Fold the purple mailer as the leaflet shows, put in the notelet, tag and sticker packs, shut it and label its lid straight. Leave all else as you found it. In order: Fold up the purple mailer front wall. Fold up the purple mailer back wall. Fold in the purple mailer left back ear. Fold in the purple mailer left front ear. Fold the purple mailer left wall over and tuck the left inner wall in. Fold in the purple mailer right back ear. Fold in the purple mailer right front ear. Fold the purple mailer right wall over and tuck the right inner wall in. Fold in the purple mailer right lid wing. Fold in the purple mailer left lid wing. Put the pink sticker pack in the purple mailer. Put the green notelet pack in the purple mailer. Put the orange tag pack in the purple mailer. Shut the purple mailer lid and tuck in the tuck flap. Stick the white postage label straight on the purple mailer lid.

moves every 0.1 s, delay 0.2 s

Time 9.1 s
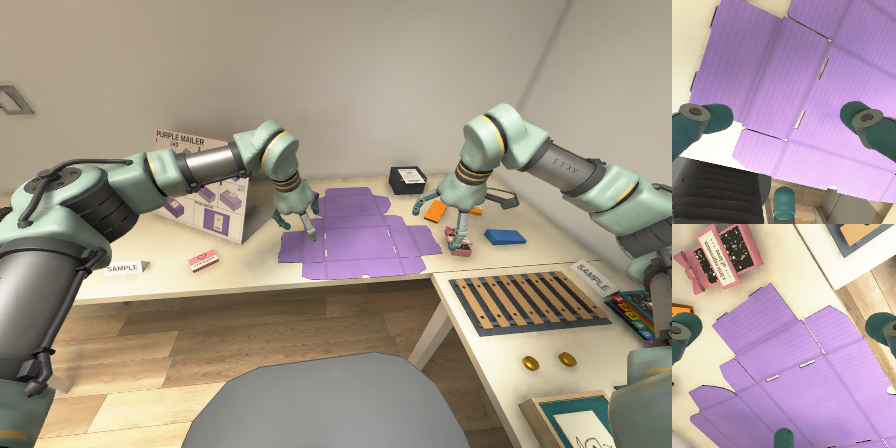C541 R569591360505597524414516451125t500429647i561535647m439535647e617554302 L480598366514596523545473585087t500553647i544475647m456475647e415546311 E493540

R491507545508488497500 L495502524505475494500
R491507545507488497500 L495501524505476494500
R491507544507488497500 L495502524504476494500
R491507544508488497500 L495502524504476494500
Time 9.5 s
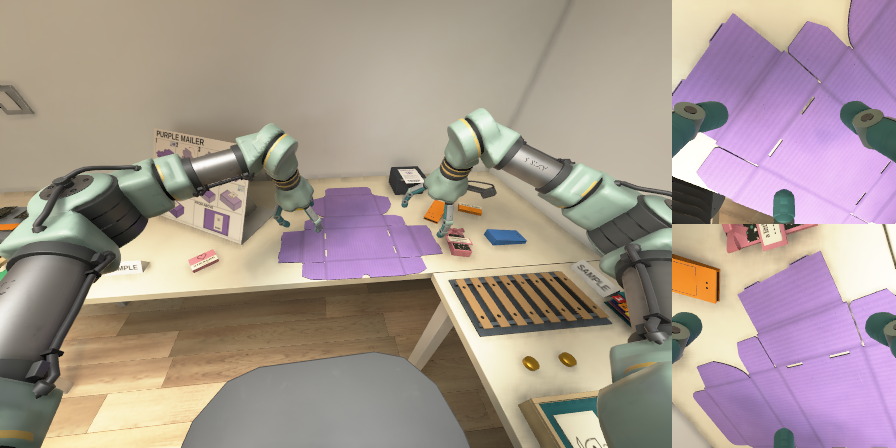C541 R566594375504595532422523442125t500429647i561535647m439535647e612556307 L479599374513594532519466592089t500553647i545474647m455474647e416549311 E493540

R490508544508488497500 L495502525505475494500
R490508545508488497500 L495502525505475494500
R490507545508488498500 L495502526505475493500
R491507545508488498500 L495502526505475493500
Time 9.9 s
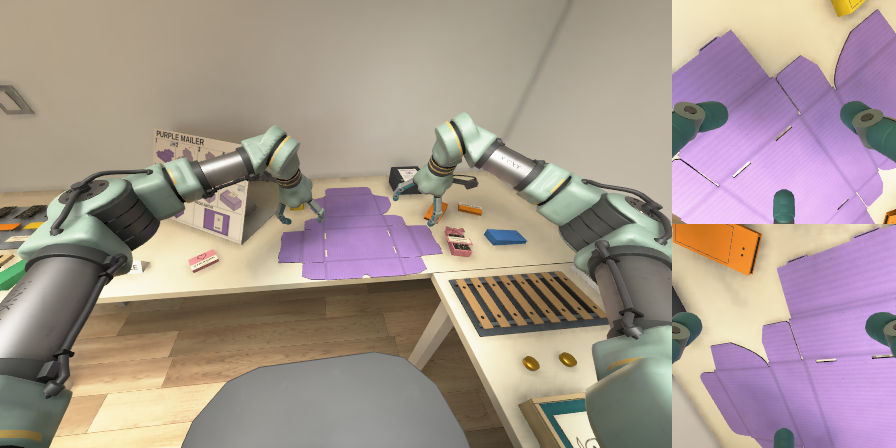C541 R563597389502592539431530434125t500429647i561535647m439535647e605558312 L478600382509592539493462592089t500553647i545474647m455474647e419551312 E493540

R491508544507488497500 L495502527505476493500
R491509542507489497500 L495502528505476494500
R492513537507490497500 L495503529504476494500
R493518531507492498500 L495506530505475494500
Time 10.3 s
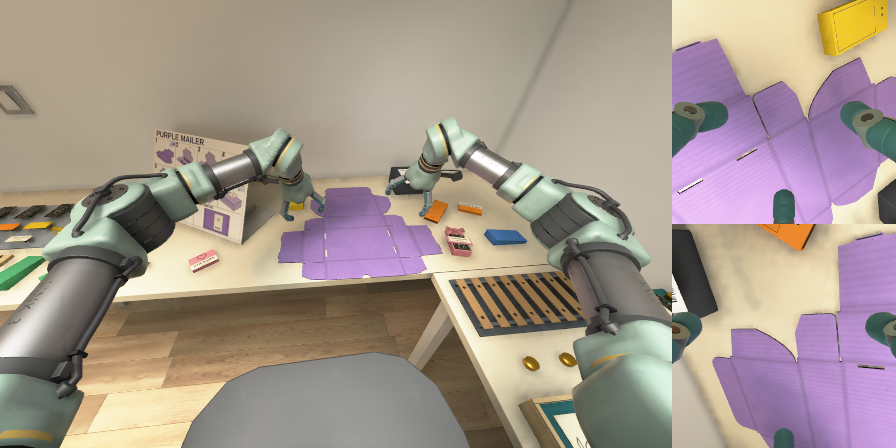C541 R561599403499589546441536428125t500429647i561535647m439535647e597561317 L476601391505589545466459585089t500553647i545474647m455474647e424554314 E493540

R496522522506495499500 L495514529505477494500
R497524515505497500500 L496523528506480495500
R498521509 L496528522505486497500
R498518504 L497529514505492498500
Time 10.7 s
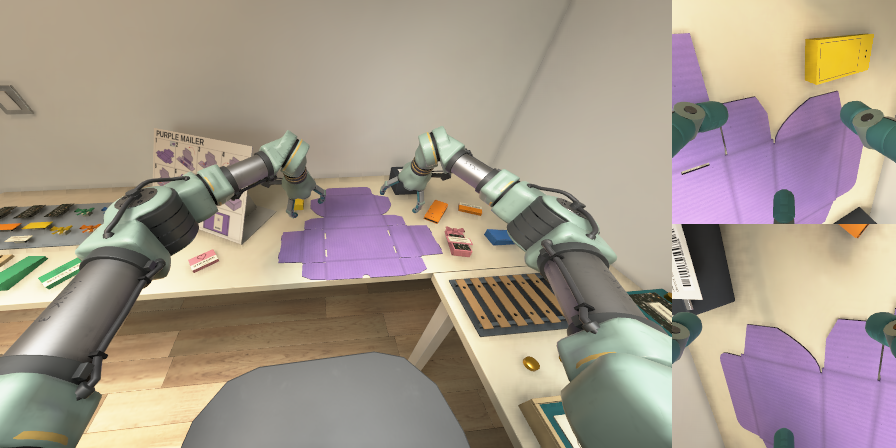C541 R559606412497586551447542426125t500429647i561535647m439535647e592565319 L475605401499587549444459572089t500553647i545474647m455474647e433557315 E493540

R498511501502500500500 L498520507
hold
R499500499
hold
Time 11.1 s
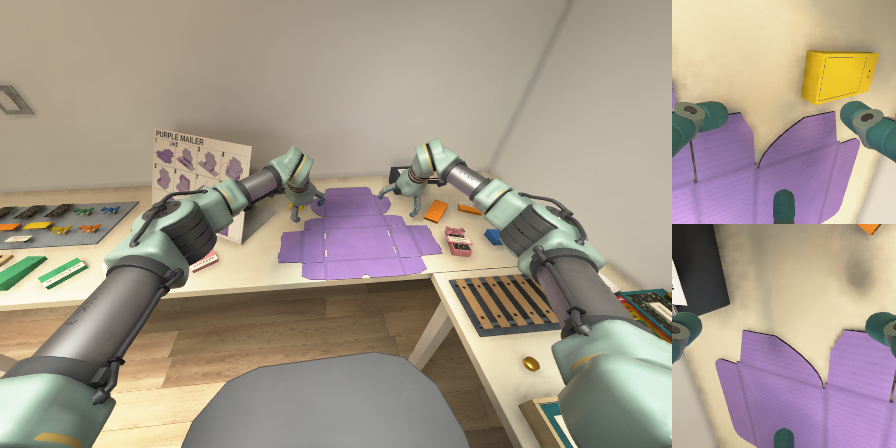C541 R559611414496585553447543427125t500429647i561535647m439535647e591568319 L474613405497585553438457566089t500553647i545474647m455474647e436562315 E493540

hold
hold
L499499498
R499498498
L499498497
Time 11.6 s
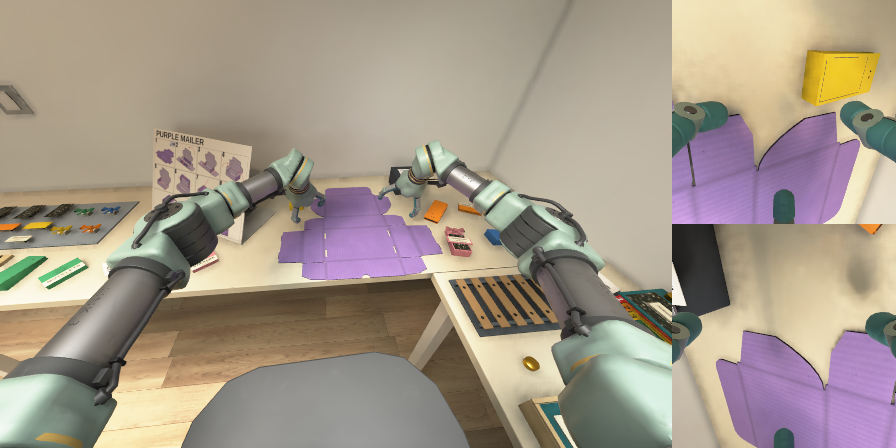C541 R559611414496585553447543427125t500429647i561535647m439535647e591569319 L474613405497585553438457566089t500553647i545474647m455474647e436563315 E493540

L498497496
hold
hold
hold
hold
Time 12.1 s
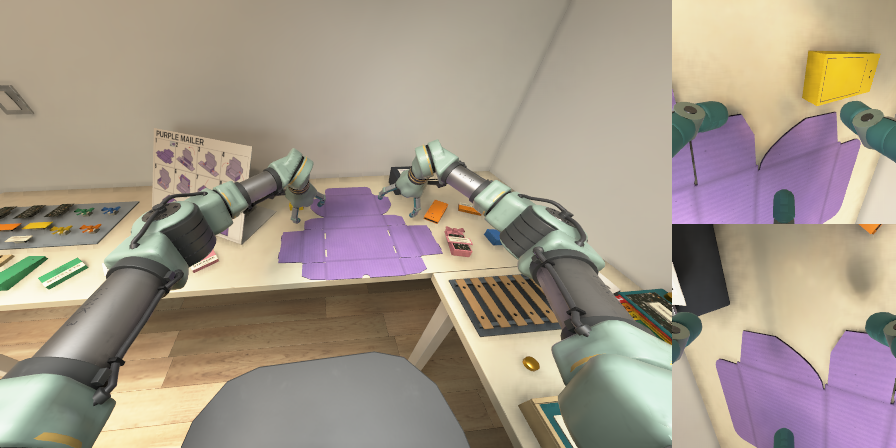C541 R559611414496585553447543427125t500429647i561535647m439535647e591569319 L474613405497585553438457566089t500553647i545474647m455474647e435563315 E493540

R499503499 L499503498
R498508499 L499509498
R498513499 L500514499
R497516499 L501517499
R496515496 L503515497
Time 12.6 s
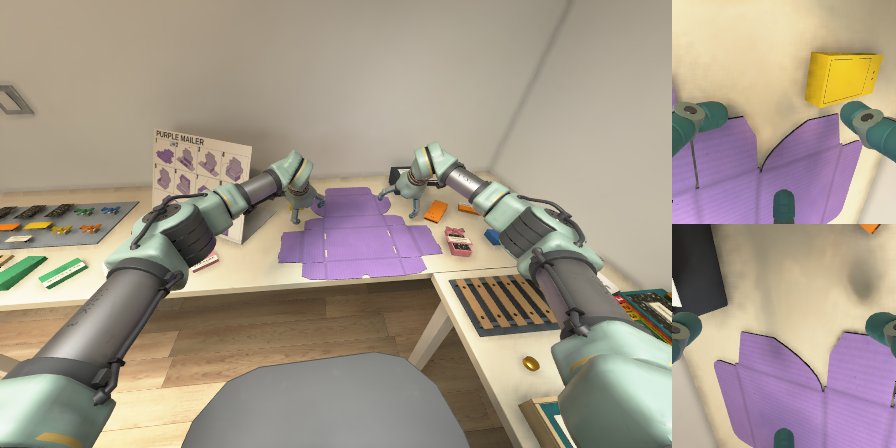C541 R559613414496585553447543427125t500429647i561535647m439535647e591570319 L474615405497585553438457566089t500553647i545474647m455474647e435564315 E493540

R494512493 L505513493e504505500
R492507489 L507508490
R492505486 L507504487500500500500
R490505479499500500500 L503503480499500500500e489495499
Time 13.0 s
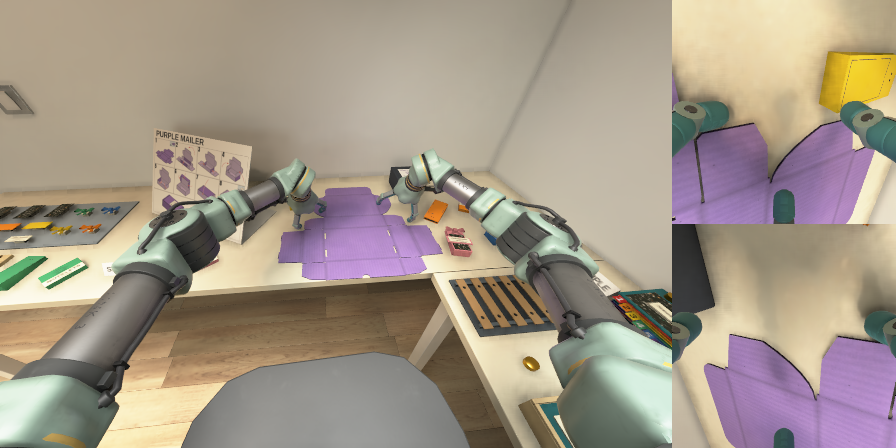C541 R558617413497585553447544427124t500429647i561531647m439535647e591572318 L476619404496585553438456566088t500553647i545476646m455474647e436566315 E493540

R490504471497499500500i502506499 L499503470497499500500i502496500
R488504461496499500500i504508499 L493502460496499499500i503494501
R486504454495499500500i505510498 L489502452495499499500i505493501
R481504452495500500500i506511498 L482502450495499499500i506492501
